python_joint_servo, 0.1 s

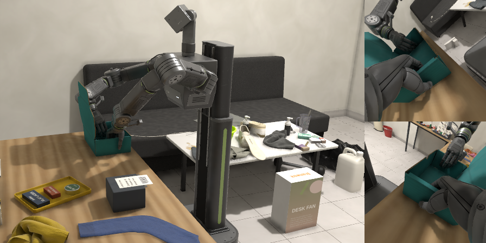R joints 66 42 -80 92 111 -71 -47, 436 -103 804, -31 -2 -95, -7 100 0, 6, tips 13 32 103, 18 50 105, 4 50 105, -11 52 102, -23 49 91. L joints -62 143 30 111 -20 22 96, 435 125 816, 0 0 -100, -1 100 0, 19, tips 13 -27 103, 18 -59 105, 3 -59 105, -10 -60 102, -23 -57 92. Torso joints 641. Base. Camera 922 1803 1499, -41 -86 -31, -91 42 3
right.servo_j([1.152, 0.738, -1.393, 1.609, 1.944, -1.241, -0.827])
right.gripper.move(0.006)
right.move_thumb(0.013, 0.032, 0.103)
right.move_index(0.018, 0.050, 0.105)
right.move_middle(0.004, 0.050, 0.105)
right.move_ring(-0.011, 0.052, 0.102)
right.move_little(-0.023, 0.049, 0.091)
left.servo_j([-1.084, 2.503, 0.526, 1.929, -0.343, 0.376, 1.673])
left.gripper.move(0.019)
left.move_thumb(0.013, -0.027, 0.103)
left.move_index(0.018, -0.059, 0.105)
left.move_middle(0.003, -0.059, 0.105)
left.move_ring(-0.010, -0.060, 0.102)
left.move_little(-0.023, -0.057, 0.092)
torso.move(0.641)
base.move(0.000, 0.000, 0.000)

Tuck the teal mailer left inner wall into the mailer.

right.servo_j([1.147, 0.737, -1.396, 1.598, 1.948, -1.248, -0.830])
right.gripper.move(0.000)
right.move_thumb(0.012, 0.037, 0.102)
right.move_index(0.018, 0.045, 0.104)
right.move_middle(0.004, 0.045, 0.103)
left.servo_j([-1.075, 2.500, 0.521, 1.933, -0.343, 0.379, 1.676])
left.gripper.move(0.004)
left.move_thumb(0.014, -0.041, 0.098)
left.move_index(0.017, -0.044, 0.101)
left.move_middle(0.004, -0.048, 0.102)
left.move_ring(-0.010, -0.058, 0.101)
left.move_little(-0.023, -0.055, 0.092)
